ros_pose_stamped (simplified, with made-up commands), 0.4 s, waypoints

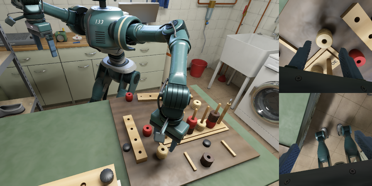R 416 22 268, 0 0 -100, 0 -100 0, 110. L 400 646 97, -1 -1 -100, -11 -99 1, 56. Base. Camera 706 734 544, -66 -44 -61, -58 81 4
right_pose: {position: {x: 0.4164, y: 0.0215, z: 0.2682}, orientation: {x: 1.000, y: 0.000, z: 0.000, w: 0.000}}
right_gripper: {position: 0.1100}
left_pose: {position: {x: 0.4005, y: 0.6455, z: 0.0972}, orientation: {x: 0.999, y: -0.053, z: -0.006, w: 0.004}}
left_gripper: {position: 0.0557}
base: {forward: 0.0000, left: 0.0000, turn_left: 0.000}

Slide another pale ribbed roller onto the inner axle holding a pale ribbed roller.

right_pose: {position: {x: 0.4160, y: 0.0212, z: 0.2684}, orientation: {x: 1.000, y: 0.000, z: 0.000, w: 0.000}}
left_pose: {position: {x: 0.4017, y: 0.6483, z: 0.0580}, orientation: {x: 0.999, y: -0.054, z: 0.002, w: 0.000}}
base: {forward: -0.0001, left: 0.0000, turn_left: 0.000}
